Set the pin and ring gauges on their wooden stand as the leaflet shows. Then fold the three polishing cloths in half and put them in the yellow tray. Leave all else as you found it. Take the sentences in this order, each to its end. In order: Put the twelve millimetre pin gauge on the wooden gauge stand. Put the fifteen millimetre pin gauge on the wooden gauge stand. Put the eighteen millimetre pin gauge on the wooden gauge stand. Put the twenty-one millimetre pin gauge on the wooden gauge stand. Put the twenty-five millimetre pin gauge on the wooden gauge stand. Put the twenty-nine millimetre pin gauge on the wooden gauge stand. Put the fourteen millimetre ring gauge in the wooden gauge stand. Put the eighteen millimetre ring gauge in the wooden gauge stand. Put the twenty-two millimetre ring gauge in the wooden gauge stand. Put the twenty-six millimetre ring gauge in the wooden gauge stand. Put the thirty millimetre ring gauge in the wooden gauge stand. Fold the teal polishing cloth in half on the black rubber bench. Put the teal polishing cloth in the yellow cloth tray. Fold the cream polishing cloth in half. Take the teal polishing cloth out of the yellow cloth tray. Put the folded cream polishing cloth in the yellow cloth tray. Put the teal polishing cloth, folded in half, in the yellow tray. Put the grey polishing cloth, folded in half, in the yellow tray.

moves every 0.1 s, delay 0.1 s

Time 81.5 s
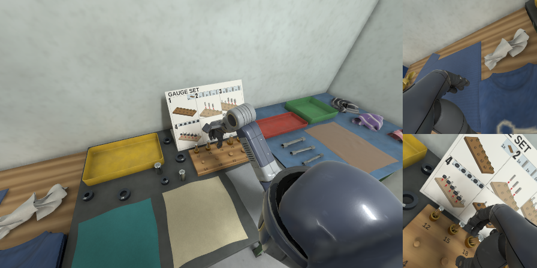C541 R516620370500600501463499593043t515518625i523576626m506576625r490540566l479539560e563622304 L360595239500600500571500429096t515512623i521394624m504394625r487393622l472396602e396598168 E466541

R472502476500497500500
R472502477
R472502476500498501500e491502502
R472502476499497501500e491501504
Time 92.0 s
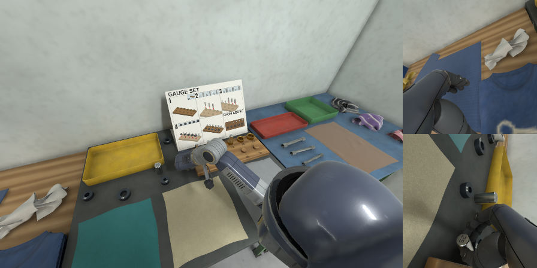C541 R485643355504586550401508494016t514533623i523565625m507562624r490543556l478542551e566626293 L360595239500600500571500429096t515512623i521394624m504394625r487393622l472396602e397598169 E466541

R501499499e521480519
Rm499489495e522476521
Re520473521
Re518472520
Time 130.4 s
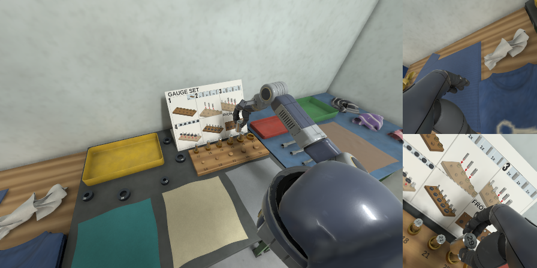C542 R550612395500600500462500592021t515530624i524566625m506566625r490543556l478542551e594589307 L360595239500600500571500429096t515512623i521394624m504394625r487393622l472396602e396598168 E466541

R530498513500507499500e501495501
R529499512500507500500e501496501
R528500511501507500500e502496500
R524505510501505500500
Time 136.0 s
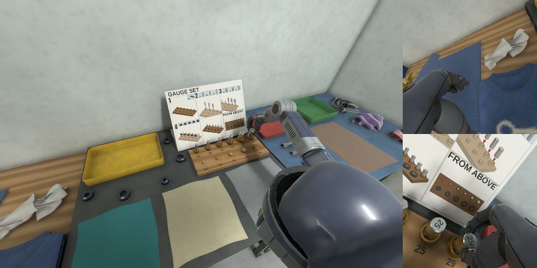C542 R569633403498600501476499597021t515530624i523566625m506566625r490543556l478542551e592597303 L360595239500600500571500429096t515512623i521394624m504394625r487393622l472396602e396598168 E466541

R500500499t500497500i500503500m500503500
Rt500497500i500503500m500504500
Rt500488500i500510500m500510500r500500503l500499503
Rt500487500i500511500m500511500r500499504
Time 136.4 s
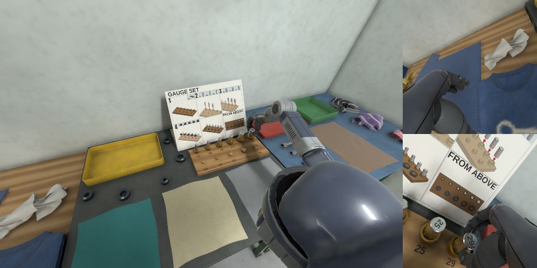C542 R569633403498600501476499597028t515527624i523570625m505569625r490543556l478542551e592597303 L360595239500600500571500429096t515512623i521394624m504394625r487393622l472396602e396598168 E466541

Ri500507500m501508500r500498507l501498506
Rl500499503
Ri501500500r500500503l500500503
Rr500500502l500500502
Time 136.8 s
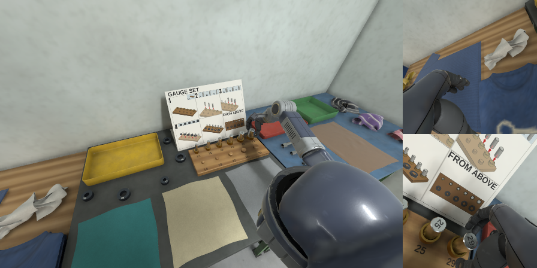C542 R569633403498600501476499597051t515514624i523580625m506580625r490541563l478540556e592597303 L360595239500600500571500429096t515512623i521394624m504394625r487393622l472396602e396598168 E466541

Rr500500502
R501494499
R501488499r500500502l501500501
R500480499
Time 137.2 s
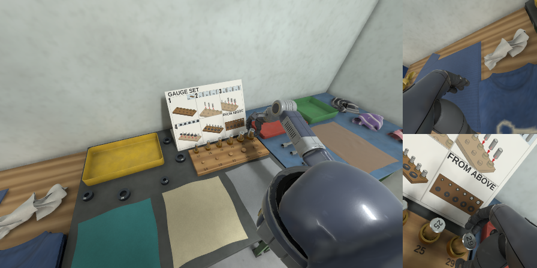C542 R569631403498600501476499597051t515514624i524580625m506580625r490541565l478540558e592597303 L360595239500600500571500429096t515512623i521394624m504394625r487393622l472396602e396598168 E466541

R500473499
R500479499l500499501
R500491499
hold
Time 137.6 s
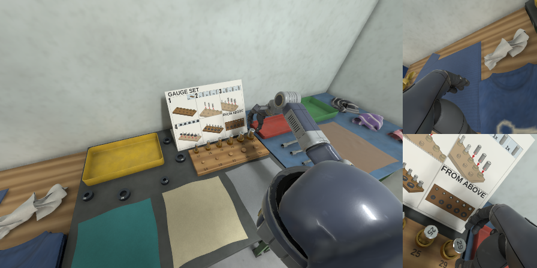C541 R569623403498600501476499597051t515514624i524580625m506580625r490541566l479539560e593593304 L360595239500600500571500429096t515512623i521394624m504394625r487393622l472396602e396598169 E466541

hold
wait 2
R497496494500499500500t500501500
R493492488500497500500
R490489482500495499500
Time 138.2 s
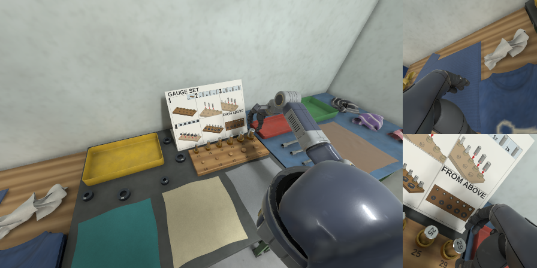C542 R569622402498600501476499597051t515514624i524580625m506580625r490541566l479539560e594593304 L360595239500600500571500429096t515512623i521394624m504394625r487393622l472396602e396598168 E466541

R487488478500494499500e507497491
R481489477499494499500
R476492477499495500500
R472497479499496500500
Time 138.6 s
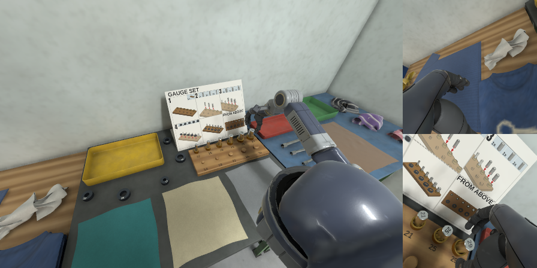C541 R562618394499600501468499595051t515514624i524580625m506580625r490541566l479539560e596593300 L360595239500600500571500429096t515512623i521394624m504394625r487393622l472396602e396598169 E466541

R470499482500497500500
R469500482500498500500e498503500
R469500482500498500500e498502501
R469500482500497500500e497503503
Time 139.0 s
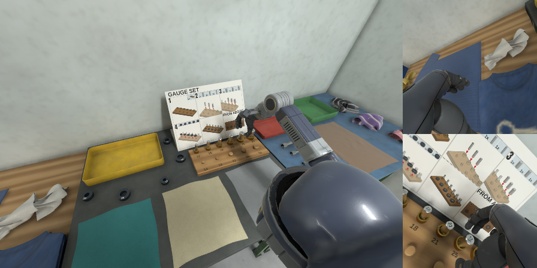C542 R549617386500600500463500593051t515514624i524580625m506580625r490541566l479539560e596595299 L360595239500600500571500429096t515512623i521394624m504394625r487393622l472396602e396598168 E466541

R468500482e496504505
R468500482499498501500e495503506
R469500482500497501500
R469500482500497500500
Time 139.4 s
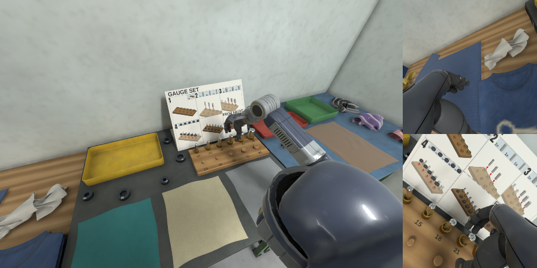C541 R535617379499600500460500592051t515514624i524580625m506580625r490541566l479539560e594596301 L360594239500600500571500429096t515512623i521394624m504394625r487393622l472396602e396598169 E466541

R469501482500497500500
R469501482500497500500
R468500482500498500500e491499513
R468500482500498500500e490497515
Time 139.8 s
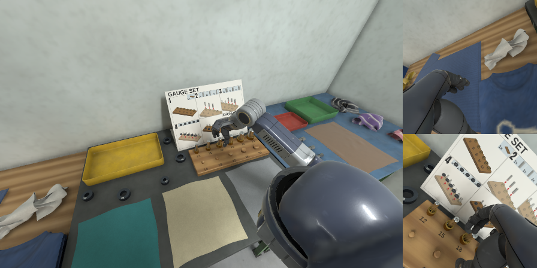C541 R521618371499600501456499590051t515514624i524580625m506580625r490541566l479539560e590598304 L360595239500600500571500429096t515512623i521394624m504394625r487393622l472396602e396598169 E466541

R469500482500497500500e488499515
R469500482500497500500e486501516
R469501482499497500500e486501516
R469501482e483500517
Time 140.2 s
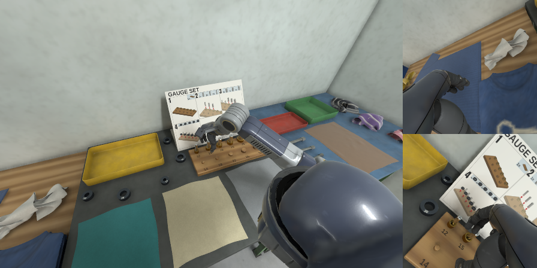C541 R507618364500600501453499588051t515514624i524580625m506580625r490541566l479539560e585598311 L360595239500600500571500429096t515512623i521394624m504394625r487393622l472396602e396598169 E466541

R469501483500498500500e480499518
R469502483500497500500e480500517
R469503482e479501516
R470505482500498501500e477501515
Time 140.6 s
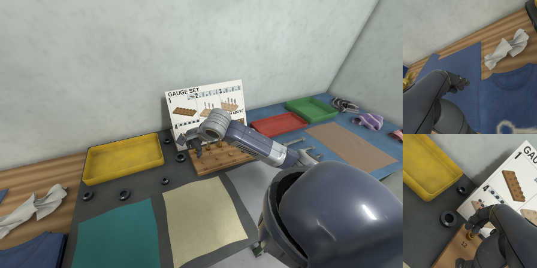C541 R492619357500600500449500586051t515514624i524580625m506580625r490541566l479539560e577598319 L360595239500600500571500429096t515512623i521394624m504394625r487393622l472396602e396598168 E466541

R470506483
R470506483500498500500
R469507483
R469507484500499500500
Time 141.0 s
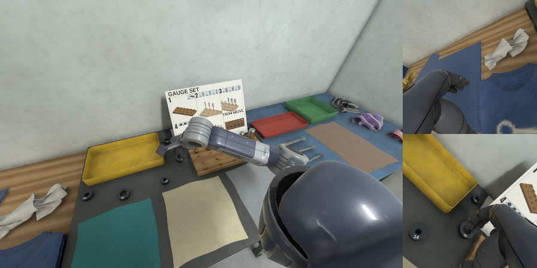C541 R478621350500600500447500585051t515514624i524580625m506580625r490541566l479539560e567598326 L360594239500600500571500429096t515512623i521394624m504394625r487393622l472396602e396598168 E466541

R470507484501499500500e472500510
R474511485501498501500e477501506
R480516488
R489521493
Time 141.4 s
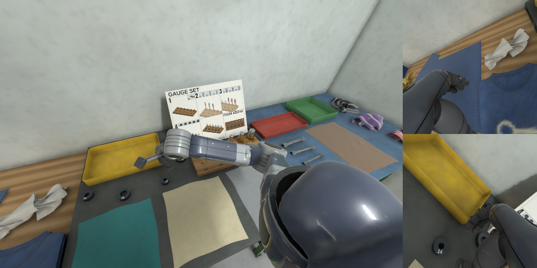C541 R465626343500600500445499584051t515514624i524580625m506580625r490541566l479539560e555599330 L360595239500600500571500429096t515512623i521394624m504394625r487393622l472396602e397598168 E466541

R496524497
R500522499
R501517499
R501509500500500500500
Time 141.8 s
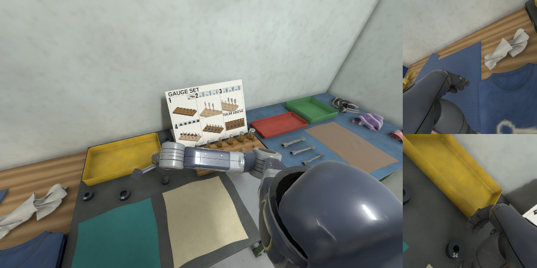C541 R462635341499600500445499584051t515514624i524580625m506580625r490541566l479539560e553604327 L360595239500600500571500429096t515512623i521394624m504394625r487393622l472396602e397598168 E466541

hold
hold
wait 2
R502500499
R503500500
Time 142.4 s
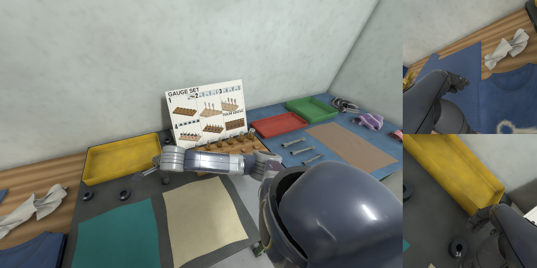C541 R462638341499600500445499584051t515514624i524580625m506580625r490541566l479539560e553605326 L360595239500600500571500429096t515512623i521394624m504394625r487393622l472396602e397598168 E466541

hold
hold
hold
R501502500
R501504500e501498501
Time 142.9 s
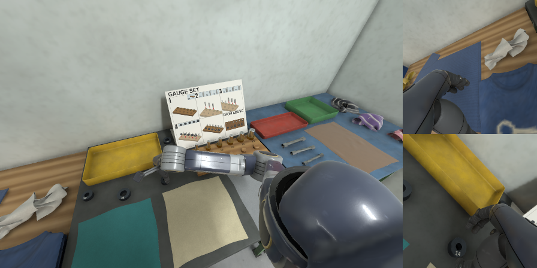C541 R462638341499600500445499584051t515514624i524580625m506580625r490541566l479539560e554605326 L360595239500600500571500429096t515512623i521394624m504394625r487393622l472396602e397598168 E466541

R501507499
R501508499
R501510499
R501510500
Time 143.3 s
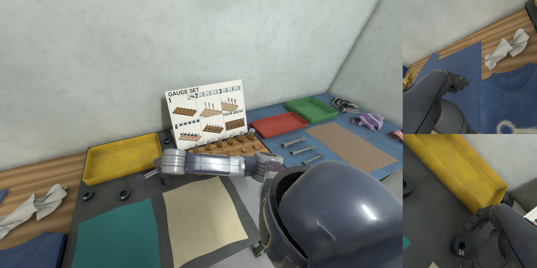C541 R462641341499600500445499584051t515514624i524580625m506580625r490541566l479539560e554605326 L360595239500600500571500429096t515512623i521394624m504394625r487393622l472396602e397598168 E466541

R501509500500500500500
R501509500
R501507500
R501505500
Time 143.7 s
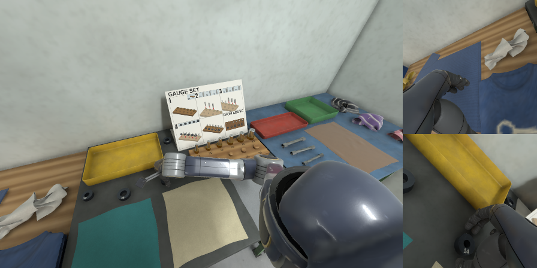C541 R462646341500600500445500584051t515514624i524580625m506580625r490541566l479539560e555607324 L360595239500600500571500429096t515512623i521394624m504394625r487393622l472396602e397598168 E466541

hold
hold
Rt500504500i500496500m500496500
Rt500505500i500495500
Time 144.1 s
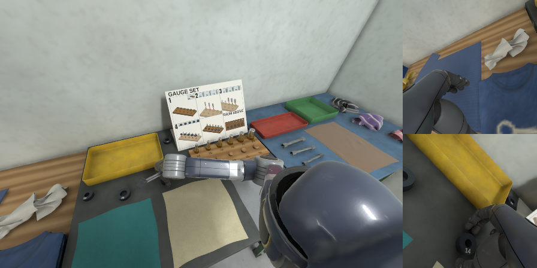C541 R462647342500600500445500584050t515514624i524580625m506580625r490541566l479539560e555608324 L360595239500600500571500429096t515512623i521394624m504394625r487393622l472396602e397598168 E466541

Ri500495500m500496500
Rt500504500i500495500m500496500
Rt500504500i500495500m500496500
Ri500495500m500496500
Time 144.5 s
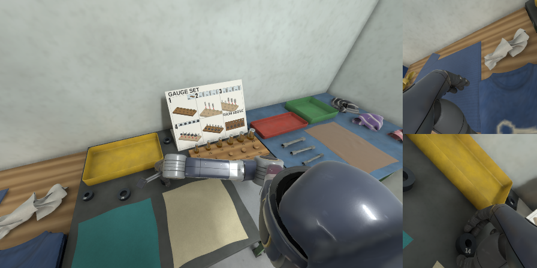C541 R462647342500600500445500584039t515520624i524573625m506574625r490541566l479539560e555608324 L360595239500600500571500429096t515512623i521394624m504394625r487393622l472396602e397598168 E466541

Rt500503500i500495500m500496500
Rt500503500i500495500m500496500
Rt500504500i500495500m500496500
Rt500499500i499500500m500496500
Rt500504499i499497499m500499499r500500499
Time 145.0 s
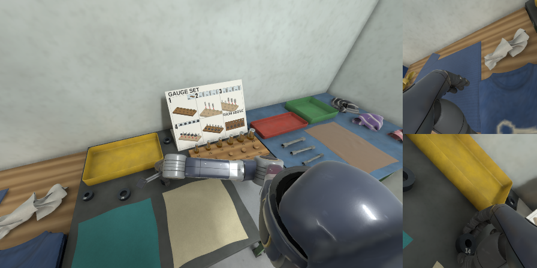C541 R462646342499600500445500584031t515522624i524568626m506569625r490541566l479539560e555608324 L360595239500600500571500429096t515512623i521394624m504394625r487393622l472396602e397598168 E466541

Rt501514497i499493498m500496498r500500497l501501498
Rt502518496i499491498m500494498
Rt501516496r500500497l501500497
Ri499491498m500493498r500500497l501500497
Rr500500497
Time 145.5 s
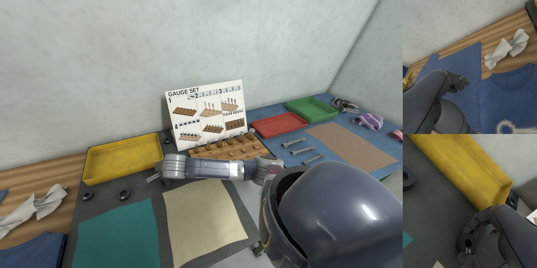C541 R462647342500600500445500584029t515524624i524567626m506568625r490541563l479539558e555608324 L360595239500600500571500429096t515512623i521394624m504394625r487393622l472396602e397598168 E466541

Rr500500497l500500498
Rr500500497l500500498
hold
Rt502515497r500501497l500501498
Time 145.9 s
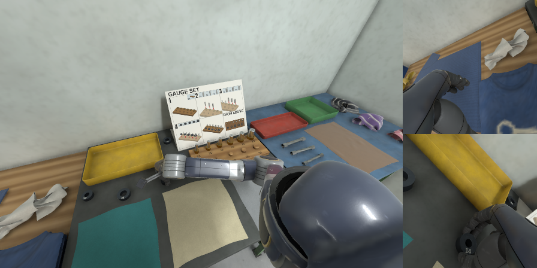C541 R462647342500600500445500584028t515524624i524567626m507568625r490540560l479539554e555608323 L360595239500600500571500429096t515512623i521394624m504394625r487393622l472396602e397598168 E466541

hold
hold
R501493499r499501499l500501499
R501485499
R501476500e496488510
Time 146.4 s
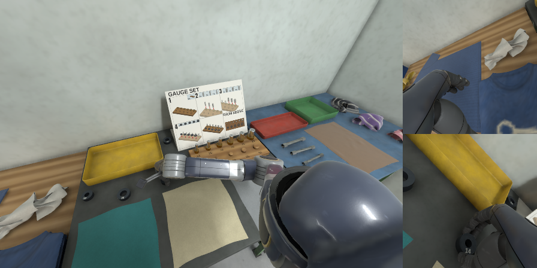C541 R462646341500600500445500584028t515524624i524567626m507568625r490542557l479541552e555608324 L360595239500600500571500429096t515512623i521394624m504394625r487393622l472396602e397598168 E466541

R501470500r500501499l500501499
R501466500t502518495i498490497m499492497
R502466499t503520494i498489497m499491497
R508470502t503522494i498488497m499490497
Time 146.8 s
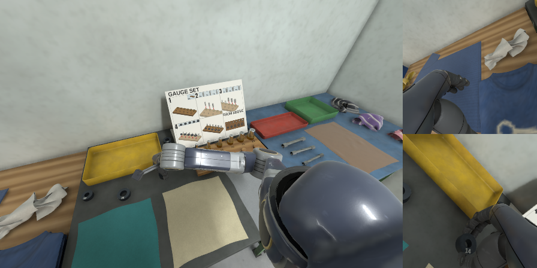C542 R462633341499600500445499584028t515524624i524567625m506568625r490543556l478542551e553603328 L360595239500600500571500429096t515512623i521394624m504394625r487393622l472396602e397598168 E466541

R514477506500501499500
R522487511499504499500e515492500
R528494514499505500500i498488496e524497494
R532498516500505500500e527501490
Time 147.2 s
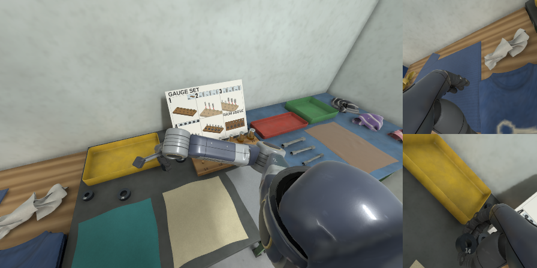C541 R468624344500600500447500585028t515525624i524567626m506568625r490543556l478542551e556599330 L360595239500600500571500429096t515512623i521394624m504394625r487393622l472396602e397598168 E466541

R533500516500505500500e527503488
R533500515500506500500e526502487
R533499516500506500500e525501486
R533499516500505500500e524502484
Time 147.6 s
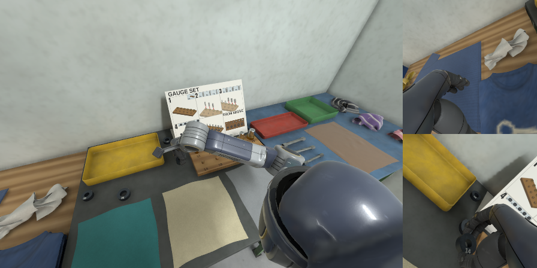C542 R481623351500600499455500589028t515525624i524567625m506567625r490543556l478542551e568599324 L360595239500600500571500429096t515512623i521394624m504394625r487393622l472396602e396598168 E466541

R532499516500505499500e522501485
R532499515500505499500e520500485
R531500515500505500500e519500485
R525506512500505500500e515503486
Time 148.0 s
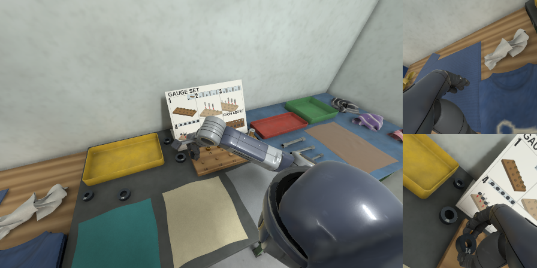C541 R496624358501600499462501592028t515525624i524567625m505567625r490543556l478542551e578600317 L360595239500600500571500429096t515512623i521394624m504394625r487393622l472396602e397598168 E466541

R517511508
R509515504t501522494
R503514501501501500500
R501508499
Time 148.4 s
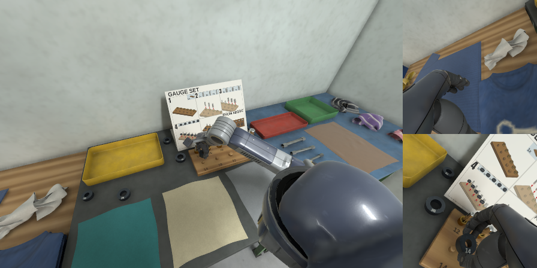C541 R503628362500600499466501594028t515525624i524567625m505567625r490543556l478542551e582602311 L360595239500600500571500429096t515512623i521394624m504394625r487393622l472396602e396598168 E466541

R500502499
hold
hold
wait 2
R501502499
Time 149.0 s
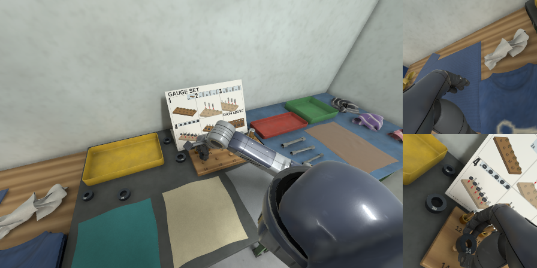C541 R503630362500600500466500594028t514524624i524566625m505568625r490543556l478542551e582604310 L360595239500600500571500429096t515512623i521394624m504394625r487393622l472396602e396598168 E466541

R501506499
R501509499
R500511499
R500510499
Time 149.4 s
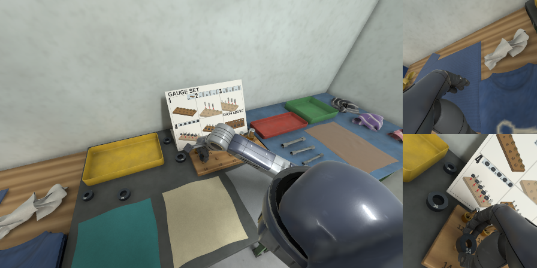C541 R503634362501600500466500594028t514524624i524566625m505568625r490543556l478542551e582605308 L360595239500600500571500429096t515512623i521394624m504394625r487393622l472396602e396598168 E466541

R501507500
hold
R501501499
hold
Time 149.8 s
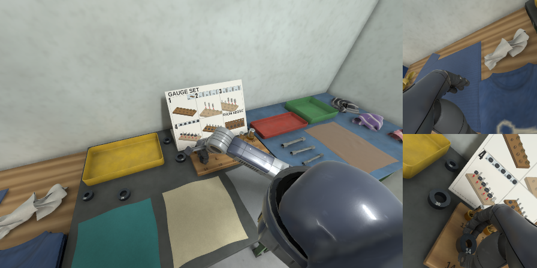C541 R503636362501600500466500594028t514524624i524566625m505568625r490543556l478542551e582607307 L360595239500600500571500429096t515512623i521394624m504394625r487393622l472396602e396598168 E466541

hold
hold
hold
R500499499
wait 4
R501500500
R501502500
R501503499
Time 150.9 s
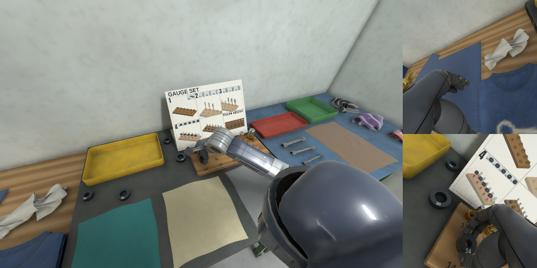C541 R503637362500600500466500594028t514524624i524566625m505568625r490543556l478542551e582607307 L360595239500600500571500429096t515512623i521394624m504394625r487393622l472396602e396598168 E466541

R501503499
R501503500
R500504500e501498501
R501504499
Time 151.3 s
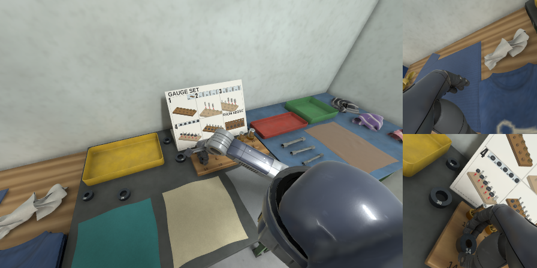C541 R503638362500600500466500594028t514524624i524566625m505568625r490543556l478542551e582608306 L360595239500600500571500429096t515512623i521394624m504394625r487393622l472396602e396598169 E466541

R501503499
R501503499
R501503500
R501502500
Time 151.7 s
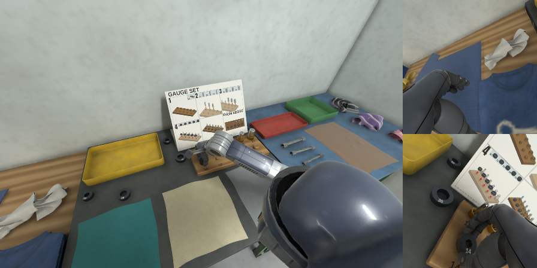C541 R503640362500600500466500594028t514524624i524566625m505568625r490543556l478542551e582608305 L360595239500600500571500429096t515512623i521394624m504394625r487393622l472396602e396598168 E466541

R501501499
R501501499
R501502499
hold
